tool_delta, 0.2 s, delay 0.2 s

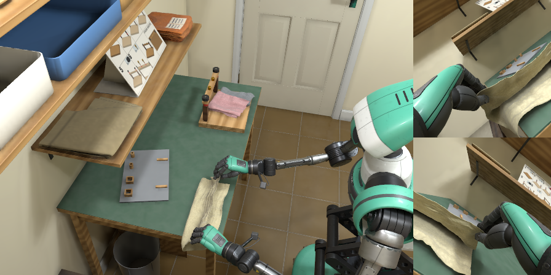R 48 1225 1101, -75 67 2, -66 -75 3, 0, tips 16 40 125, 23 49 125, 4 47 126, -12 47 122, -28 49 109. L -26 1225 814, -62 67 41, 54 74 -39, 0, tips 15 -40 125, 21 -50 126, 5 -49 127, -12 -47 122, -28 -49 110. Base. Camera 1286, 0 67 74, 100 0 0

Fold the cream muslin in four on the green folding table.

R505470495498500500500t501522491i497488495m500494497r500501500l500500500 L510528495503500500500t503477491i498513495m500508496r500500500l500499500 B500500500
